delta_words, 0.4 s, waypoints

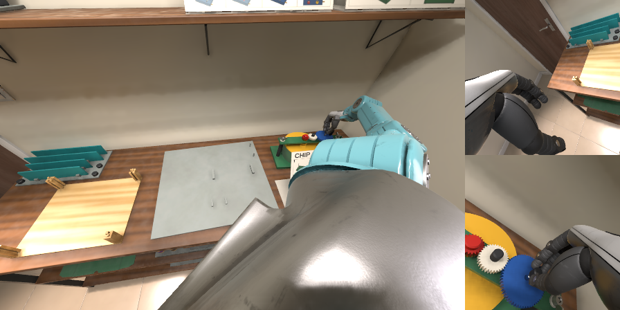R 489 502 629, 0 100 0, 5 0 100, 7, tips 15 37 125, 24 59 126, 7 59 125. L -558 240 -122, 0 100 0, 89 0 -45, 60, tips 15 -9 125, 23 -84 126, 7 -85 126. Base. Head -49 48. Camera 703, 0 74 67, 100 0 0

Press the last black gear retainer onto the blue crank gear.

R down 11 tipaway 0 close 7t501512497i499493498m500495497 L right 0 open 1t500500500i500500500m500500500
